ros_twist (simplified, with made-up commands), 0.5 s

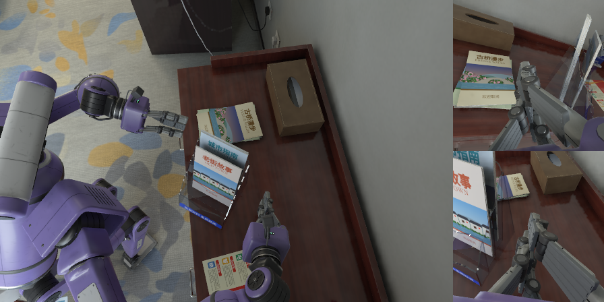R 441 -544 987, 66 43 -62, 43 -89 -15, 0. L 490 -204 969, 44 -82 -36, -63 -57 53, 0. Camera 276 -571 1770, 27 24 -93, 61 -79 -2

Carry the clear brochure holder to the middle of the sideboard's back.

right_twist: {linear: {x: 0.038, y: 0.031, z: -0.060}, angular: {x: 0.19, y: 0.48, z: 0.09}}
right_gripper: {position: 0.000}
left_twist: {linear: {x: -0.151, y: -0.104, z: -0.052}, angular: {x: 0.08, y: 0.43, z: 0.36}}
left_gripper: {position: 0.000}
